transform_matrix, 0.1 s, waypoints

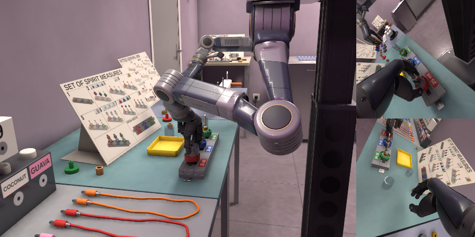R 392 -269 133, 0 0 -100, 49 87 0, 20, tips 15 29 124, 24 64 126, 7 65 125, -10 40 66, -22 39 59. L 300 195 78, 2 0 -100, 17 98 0, 34, tips 15 -22 124, 24 -71 125, 6 -70 126, -10 -43 56, -22 -42 51. Base. Camera 98 1115 447, 24 -93 -28, -97 -24 -4
right matrix: -0.870 0.493 0.004 0.392 0.493 0.870 -0.001 -0.269 -0.004 0.001 -1.000 0.133; gripper: 0.020; thumb: 0.015 0.029 0.124; index: 0.024 0.064 0.126; middle: 0.007 0.065 0.125; ring: -0.010 0.040 0.066; little: -0.022 0.039 0.059
left matrix: -0.984 0.175 0.025 0.300 0.175 0.985 -0.001 0.195 -0.024 0.003 -1.000 0.078; gripper: 0.034; thumb: 0.015 -0.022 0.124; index: 0.024 -0.071 0.125; middle: 0.006 -0.070 0.126; ring: -0.010 -0.043 0.056; little: -0.022 -0.042 0.051
base: 0.000 0.000 0.000

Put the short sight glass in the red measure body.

right matrix: -0.874 0.485 0.005 0.392 0.485 0.874 -0.003 -0.269 -0.006 -0.001 -1.000 0.133; gripper: 0.021; index: 0.024 0.066 0.126; middle: 0.007 0.066 0.125; little: -0.021 0.039 0.059
left matrix: -0.984 0.175 0.025 0.300 0.175 0.985 -0.001 0.195 -0.024 0.004 -1.000 0.078; gripper: 0.044; thumb: 0.015 -0.016 0.124; index: 0.024 -0.077 0.125; middle: 0.006 -0.077 0.126; ring: -0.010 -0.042 0.056; little: -0.021 -0.041 0.052
